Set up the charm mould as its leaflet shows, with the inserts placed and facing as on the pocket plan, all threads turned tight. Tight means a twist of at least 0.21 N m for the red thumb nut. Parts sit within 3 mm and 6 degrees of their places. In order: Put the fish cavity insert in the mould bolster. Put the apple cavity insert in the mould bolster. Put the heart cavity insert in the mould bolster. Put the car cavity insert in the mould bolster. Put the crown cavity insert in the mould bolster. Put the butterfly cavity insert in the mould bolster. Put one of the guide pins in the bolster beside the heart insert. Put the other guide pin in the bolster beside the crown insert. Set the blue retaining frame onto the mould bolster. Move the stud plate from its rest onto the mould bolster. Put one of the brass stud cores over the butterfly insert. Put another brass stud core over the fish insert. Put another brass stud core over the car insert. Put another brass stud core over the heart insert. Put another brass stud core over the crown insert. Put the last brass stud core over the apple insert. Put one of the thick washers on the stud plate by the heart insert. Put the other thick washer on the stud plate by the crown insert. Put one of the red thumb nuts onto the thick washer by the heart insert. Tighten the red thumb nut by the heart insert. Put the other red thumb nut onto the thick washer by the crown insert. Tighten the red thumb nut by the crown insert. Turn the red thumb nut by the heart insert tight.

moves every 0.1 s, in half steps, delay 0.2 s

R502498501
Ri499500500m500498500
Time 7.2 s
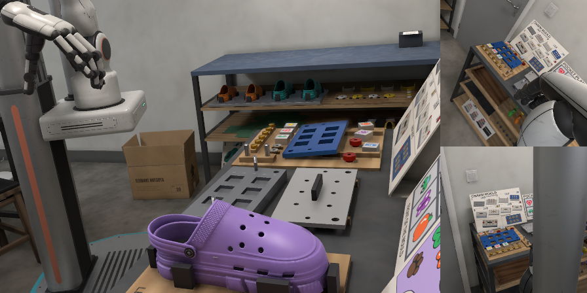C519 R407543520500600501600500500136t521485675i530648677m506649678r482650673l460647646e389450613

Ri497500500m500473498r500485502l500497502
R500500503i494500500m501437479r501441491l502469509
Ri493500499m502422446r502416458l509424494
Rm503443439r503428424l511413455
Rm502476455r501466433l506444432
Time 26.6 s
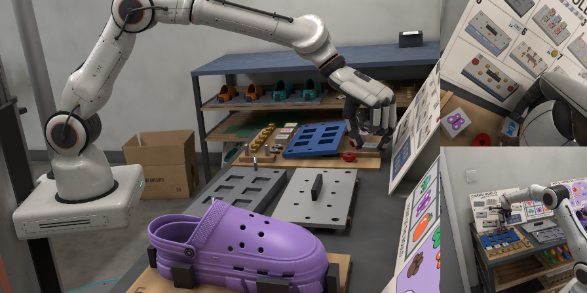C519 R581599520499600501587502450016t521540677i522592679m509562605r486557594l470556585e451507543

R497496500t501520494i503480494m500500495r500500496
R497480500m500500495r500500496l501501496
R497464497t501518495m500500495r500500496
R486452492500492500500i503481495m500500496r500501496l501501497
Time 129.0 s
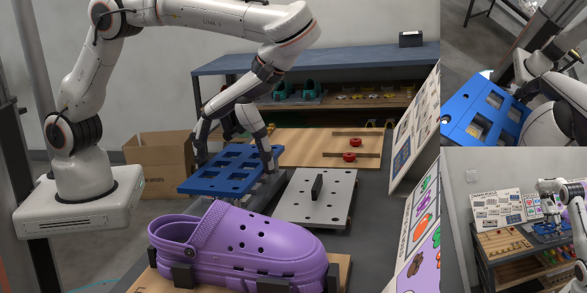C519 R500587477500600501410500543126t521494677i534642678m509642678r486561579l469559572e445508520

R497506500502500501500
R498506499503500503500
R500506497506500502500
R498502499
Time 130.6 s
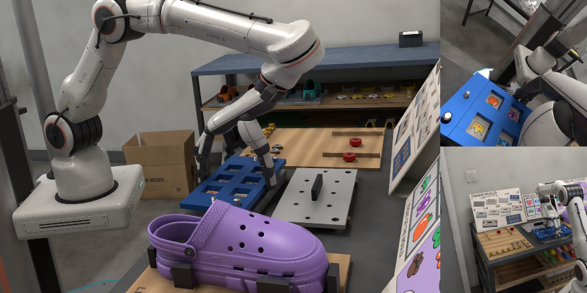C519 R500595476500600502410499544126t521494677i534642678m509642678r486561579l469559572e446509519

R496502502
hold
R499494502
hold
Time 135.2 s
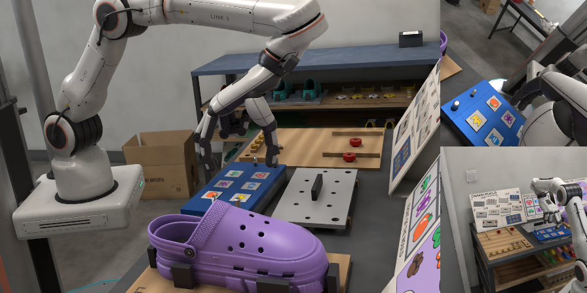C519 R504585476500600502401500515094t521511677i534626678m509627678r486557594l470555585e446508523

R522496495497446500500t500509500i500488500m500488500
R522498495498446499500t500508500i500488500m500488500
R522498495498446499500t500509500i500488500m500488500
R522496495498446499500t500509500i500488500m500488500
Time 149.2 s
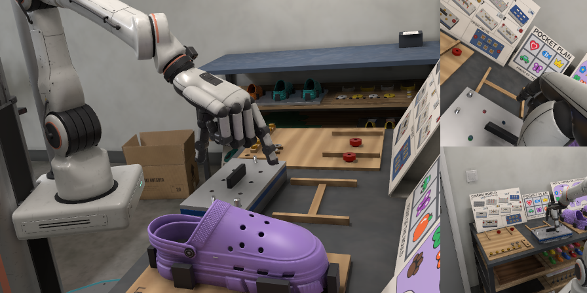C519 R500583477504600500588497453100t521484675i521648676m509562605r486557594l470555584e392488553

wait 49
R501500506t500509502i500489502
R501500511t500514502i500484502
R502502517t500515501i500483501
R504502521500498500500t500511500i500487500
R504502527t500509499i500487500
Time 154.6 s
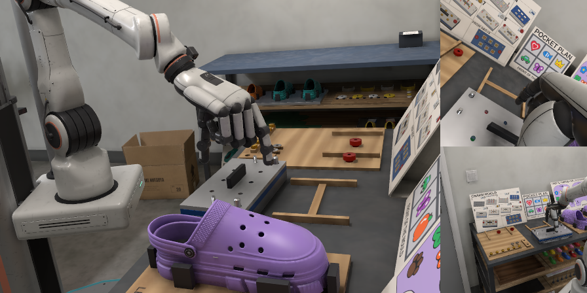C519 R500583478504600500588497453082t521495677i521635678m509562605r486557594l470555584e392488553

R505502532500498500500t500511500i500486501
R507504536500498500500t500512500i500487498
R509504540t500512500i500488491
R508504545502496501500t500510499i501488483
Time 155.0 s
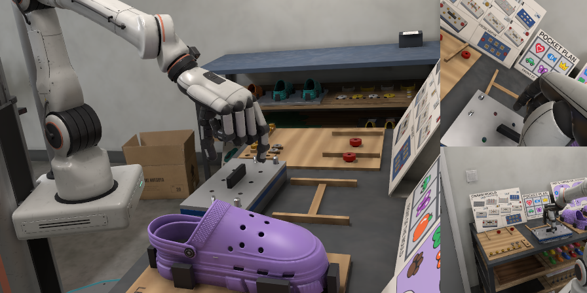C519 R501584485504600500589497454060t521508677i522618678m509562605r486557594l470555584e389488555

R506504546t500509495i502489481
R508504548502496501500t500509489i502490488
R508504548t501510483i502490495
R508504548502498501500t500505488i501492499
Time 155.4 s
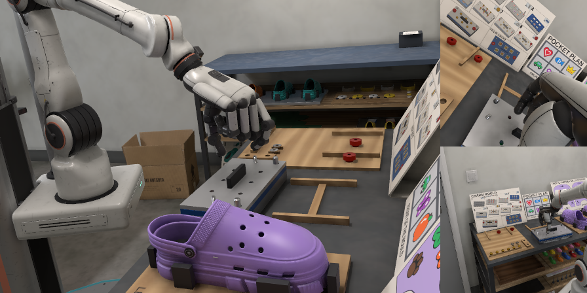C519 R503585494503600500590498456038t522522674i523601659m509562605r486557594l470555584e386489556

R508504548502496501500t501506489
R510506549t502509494
R508506548502496501500t502511496
R508504548t502509498
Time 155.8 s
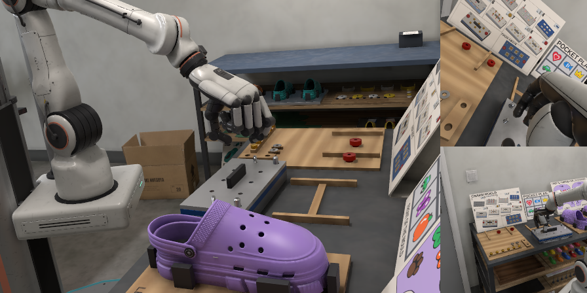C519 R505586504502600500591499458025t523531658i525592656m509562605r486557594l470555584e383489556

R509504546t499499500i500495498m500500499r500500499l501500499
R510504549500496500500t500499500i500499500m500500501r500500501l501500500
R508504548t500499500i500499500m500500501r499500500
R508506548503496500500t501509497i501494498m500500498r500500498l500501498
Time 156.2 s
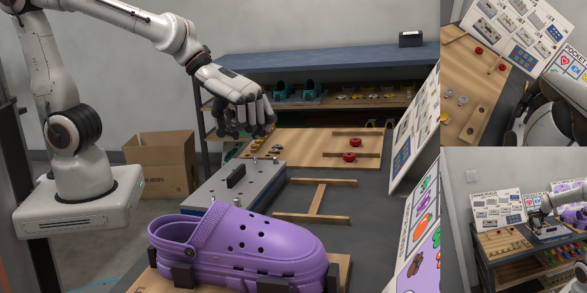C519 R507587515501600500591499459016t524539655i525590656m509562605r486557593l470555584e381489554

R508506548t501503500i500501501m499500500r500500501l500500501
R508506548502496501500r500500501l500500501
R508506548502496501500t500498501i499504501m500500502
R508506548502496501500
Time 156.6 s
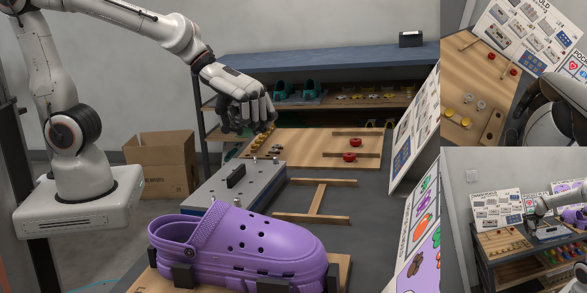C519 R509588525501600500592499462010t525543654i525589656m509561604r486557593l470556584e380490553

R508504548
R509504546502496501500
R508506545
R507512536
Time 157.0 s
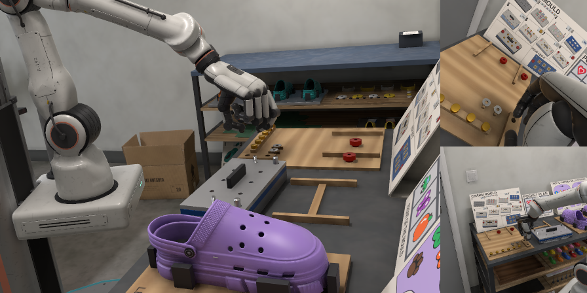C519 R511590535500600500593500464013t525542654i524591656m509561606r486557594l470555585e381489551

R504518527503498500500
R502524517
R501526508
R500524503
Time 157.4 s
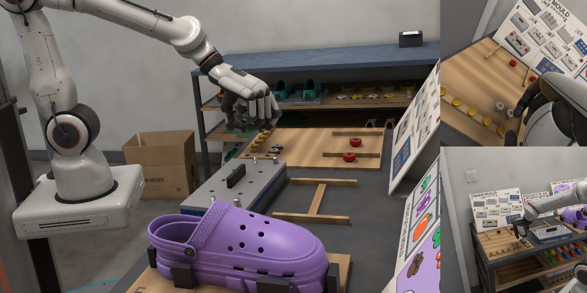C519 R512594543499600501594501465013t525542654i524591656m509561606r486557594l470555585e385489549

R498520499
R498516499500500500500
R498512499
R500506500
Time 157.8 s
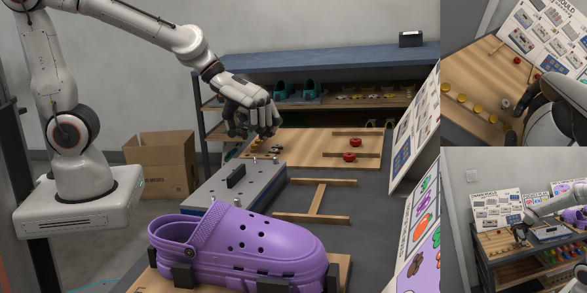C519 R512598543499600501594501465013t525542654i524591656m509561606r486557594l470555585e386489549

R500502500
hold
hold
hold
hold
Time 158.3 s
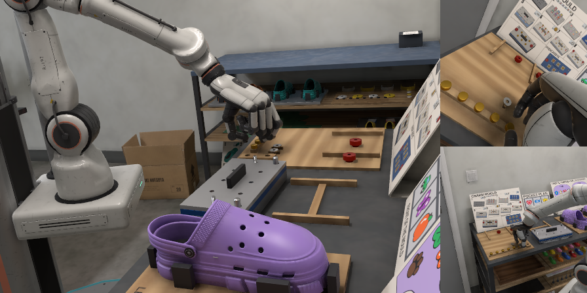C519 R512599543499600501594501465013t525542654i524591656m509561606r486557594l470555585e388488549

R500500497
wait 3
R497508500
R497518500
R498522499
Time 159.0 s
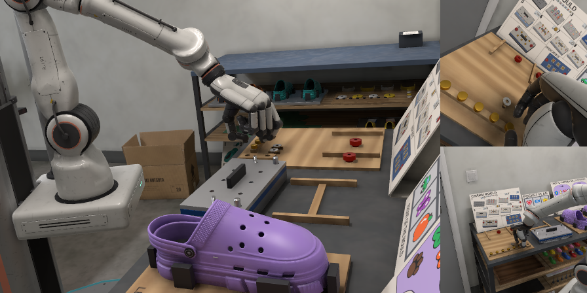C519 R512599543499600501594501465013t525542654i524591656m509561606r486557594l470555585e388488549

R500520500
R500512500
hold
hold
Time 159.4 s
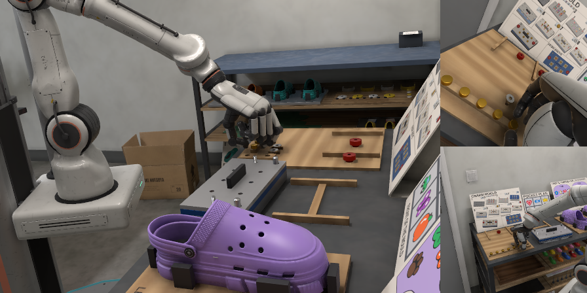C519 R512604543499600501594501465013t525542654i524591656m509561606r486557594l470555585e390488549

Rt499504500i500498500
Rt500507500i501492500
Ri501490500
Rt500503500i500495500
Rt500501500i501496500
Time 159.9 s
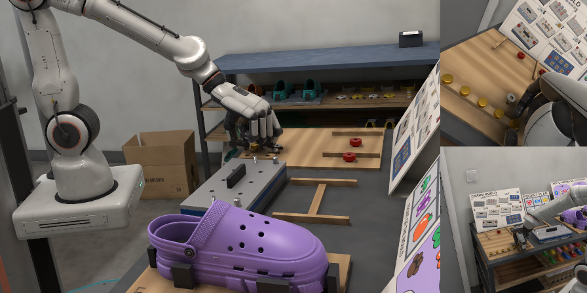C519 R512604543499600501594501465009t524545654i525589656m509561606r486557594l470555585e390488549

Rt500503498i501495497m500500498r500500498l500500498
R498500499t501509495i502488494m500500495r500500496l501500496
Rt502515492i503484491r500500496l501501496
R498496499m500500495r500500496l501501496
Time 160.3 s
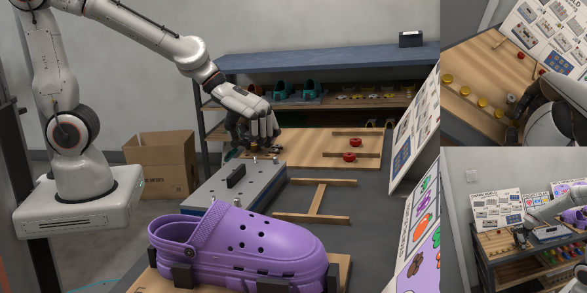C519 R512604543499600501594501465003t524548654i526583657m509561605r486557594l470555585e390488549

R500480500t502516493i503483492m500500495r500500496l501501496
R498462499r500500496
R496440486500498500500m500500496r500501496l501501497
R493432474500496500500m500500496r500501496l500501497
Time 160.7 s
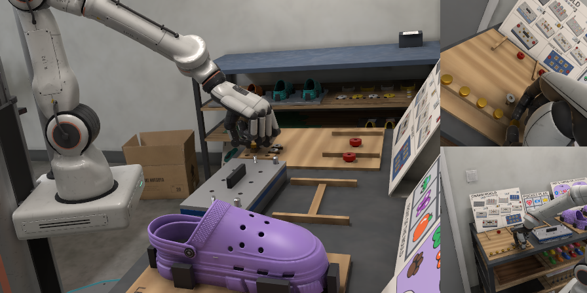C519 R512602543499600501594501465000t525550653i526581656m509562598r486557588l470557579e388488549

R491452467500488500500
R490484464500478503500t502514494i503485492m500500496r500501496l500501497
R490496461499474502500m500501497l500501497
R489496460500474500500i503486492m500501497
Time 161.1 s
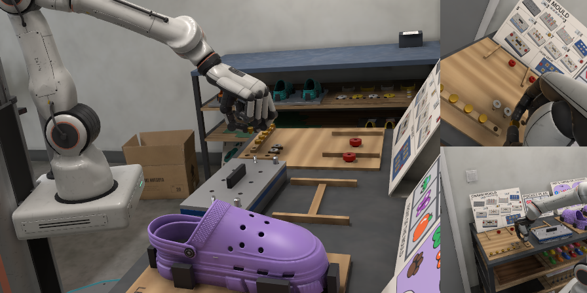C519 R511591539500600501595501470000t525550653i526581656m509562593r486558584l470558575e382489550

R485498457500474500500t502513495m500502498r499502498l500501499
R486500453500474500500
R486500453500474500500
R486500453500474500500
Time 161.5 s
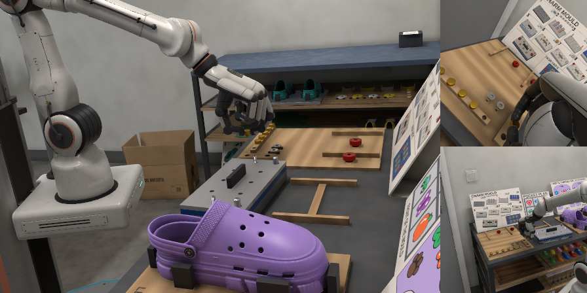C519 R508591529499600501600501492001t525549653i526581656m509563590r486559580l469559573e383489553

R485500449499474502500t502512495i502487493r500501499
R481500441499470502500
R480500435500464500500
R478500428500460500500
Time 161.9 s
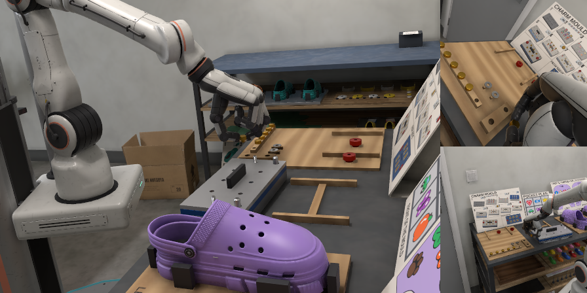C519 R505590520499600501600501509002t525549654i526581656m509564589r486560580l469559572e387489554

R475502416499454502500
R471502405500448503500
R469502401500446503500
R471502405500448503500
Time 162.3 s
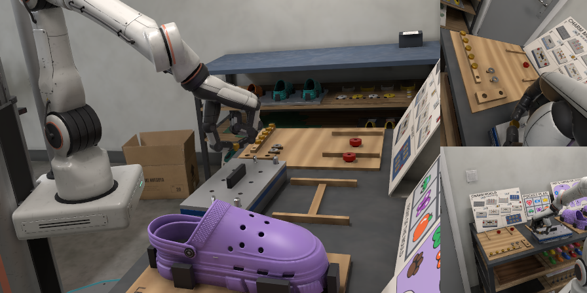C519 R501590505500600500592499539002t525549654i526581656m509564589r486561580l469559572e398488548

R474504420501454506500
R481508438501462506500
R488522464499478504500
R494530485
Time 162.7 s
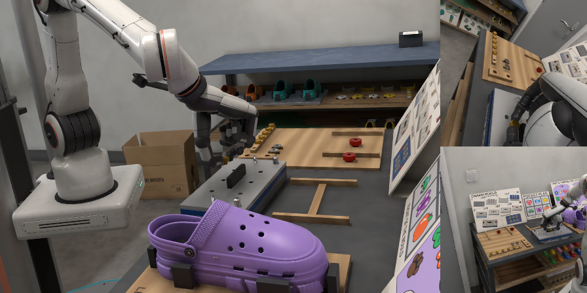C519 R494590483501600501569498572002t525549654i526581656m509564589r486561580l469559572e413492528

R497522497
hold
hold
hold
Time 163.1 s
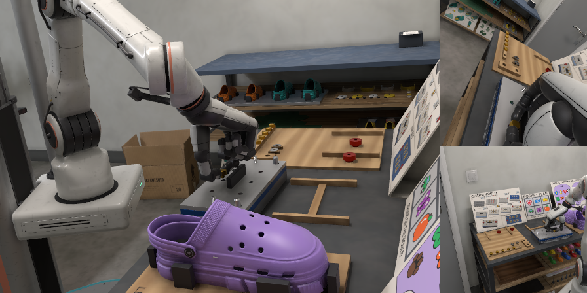C519 R493595480500600502564499577002t525549654i526581656m509564589r486561580l469559572e416493525

hold
hold
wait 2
R499500504501500498500
R499502504501500496500
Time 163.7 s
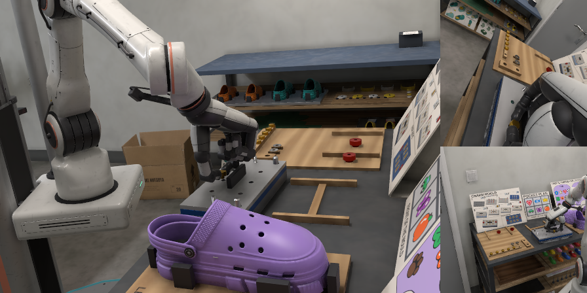C519 R493595480499600501564500577002t525549654i526581656m509564589r486561580l469559572e416493525

R500504503
R499504502
R499506502
R500506500
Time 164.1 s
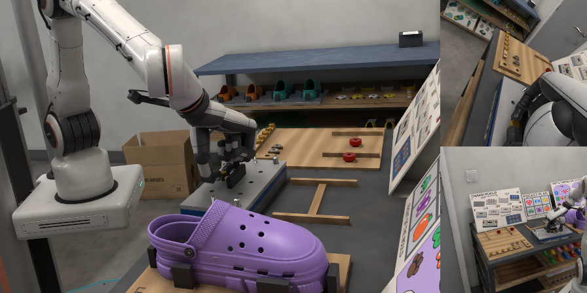C519 R493596480501600501564498577002t525549654i526581656m509564589r486561580l469559572e415493526

hold
hold
hold
Rt501506498i501493497
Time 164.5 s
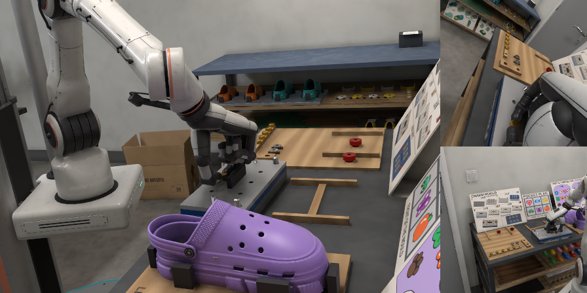C519 R493597480501600501564498577002t525549654i526581656m509564589r486561580l469559572e416493525

Rt500499500i500499500
Ri500501500
R499500502t500499500i500502500
Rt500499500i499503500
Rt500498499i499503500
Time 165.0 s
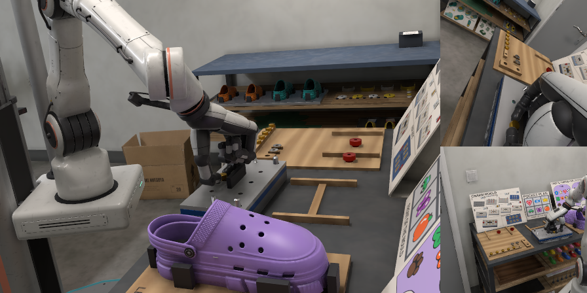C519 R493597480501600501564498577005t524547654i526582656m509564589r486561580l469559572e416493525

Rt500493501i499509500m500499506r500500504l501497503
Rt500494500i499510500m500499508r500498505l501497505
Rt500497500i499510500m500499508r500497510l501497508
Rt500501500m500500508l501499506
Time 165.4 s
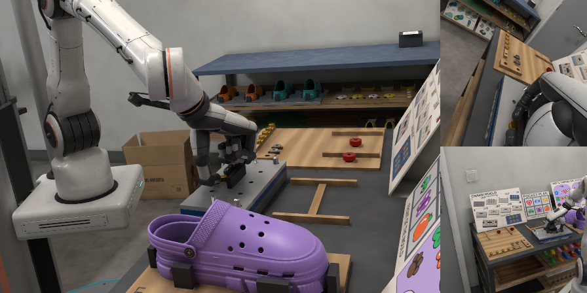C519 R493597480501600501564498577011t524543654i525588656m509563592r486560582l469558574e416493525

R499488502m500499508r500500505l501499504
R499470504t500501501i499501501r500500503l500500502
R505466519500508500500i500498501r500500503l500500503
R514482547500522500500i500496500m499500501
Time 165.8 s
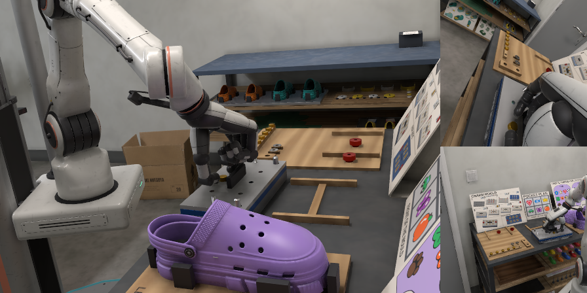C519 R493594481501600501564498577015t524542655i524596656m509562604r486558590l470555581e415493526

R522494574500536500500r500499502l501500502
R527498594500546500500
R528496605500552500500i500499500
R530498609498552499500
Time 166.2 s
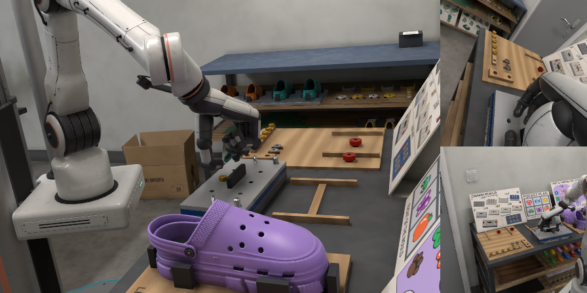C519 R497592492500600501578499562014t524542655i524593656m508561605r486557593l470555584e410490534

R528496605500550497500
R525496590500542497500
R523498580500538497500
R520500570500534497500
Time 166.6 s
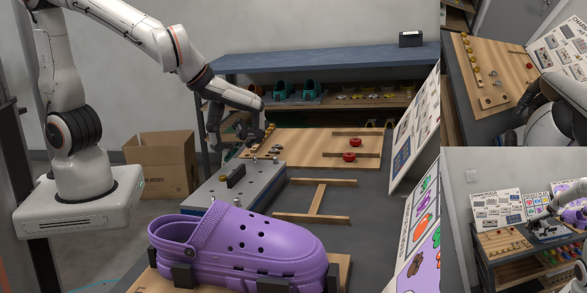C519 R504592514498600501596501529013t524542655i524592657m508561605r486557594l470555584e396488549

R515498558501528496500
R514496553501524496500
R515498551501522498500
R515498551500522500500
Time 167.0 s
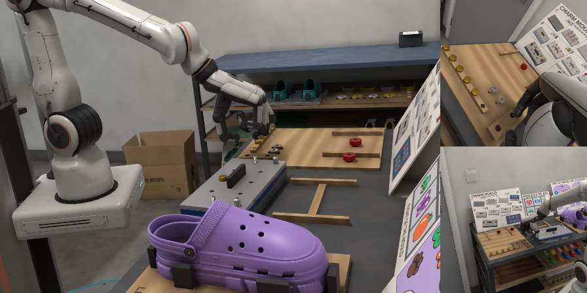C519 R508592528499600501600501505013t524542655i524592657m508561605r486557594l470555584e386489553

R514498550501522498500
R514498550501524498500
R514500550501524498500
R514500550500522500500
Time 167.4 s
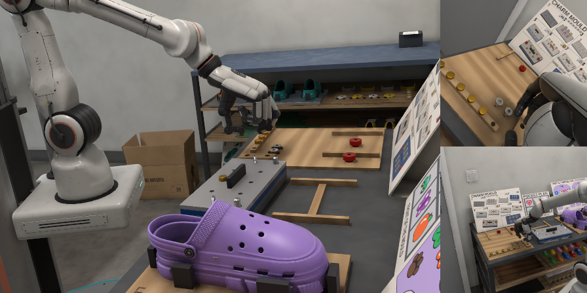C519 R511592538499600501599501488013t524542655i524592657m508561605r486557594l470555584e384489551

R514508550500524500500
R515518548501524498500
R511530532503516500500
R504536511
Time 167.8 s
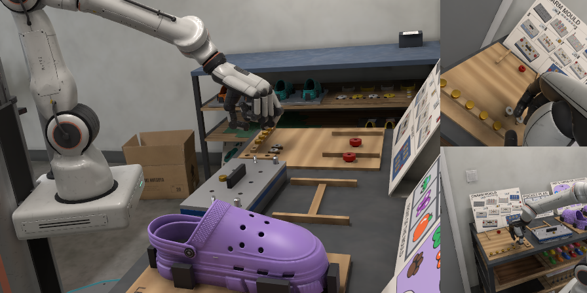C519 R514593549499600500595501470013t524542655i524592657m508561605r486557594l470555584e386489549

R499528502500500500500
hold
hold
hold
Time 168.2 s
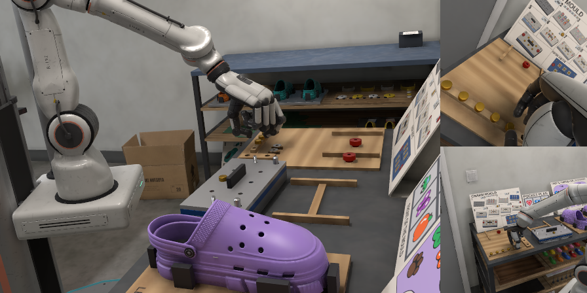C519 R515599552499600500594501466013t524542655i524592657m508561605r486557594l470555584e391488549

hold
hold
R500500497
R501500496
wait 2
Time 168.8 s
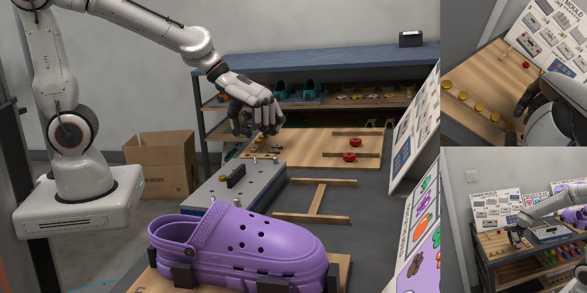C519 R515599551499600501594501466013t524542655i524592657m508561605r486557594l470555584e391488549

hold
R497508500
R497518500
R497524500
R500520500
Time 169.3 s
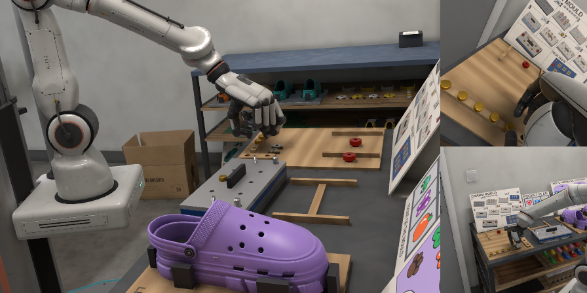C519 R515600551499600501594501466013t524542655i524592657m508561605r486557594l470555584e391488549

R500512500
hold
hold
R498498499
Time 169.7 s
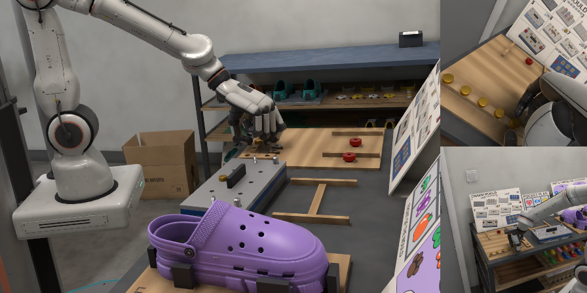C519 R515604552499600501594501466013t524542655i524592657m508561605r486557594l470555584e394488549

Rt500502500i500497500
Rt500508500i501492500
Rt500500499i500498500
Rt501504498i501495498m500500499r500501499l500500499
Rt500498500i500497500m500500501r500501500l500500501
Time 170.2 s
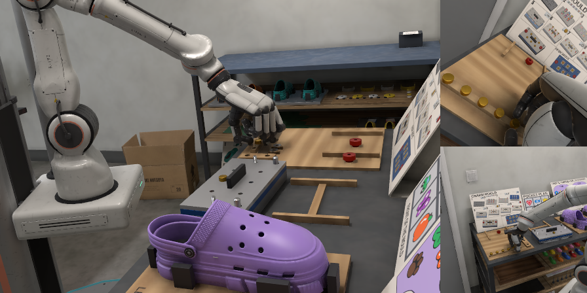C519 R515604552499600501594501466007t524546655i525588657m508561605r486557594l470555584e394488549

Rt500506500i501495500
Rt499502501i500496501r500500501l500500501
Rt500504500i501495500m500501501
Rt500501499i500496498m500501500l500500499
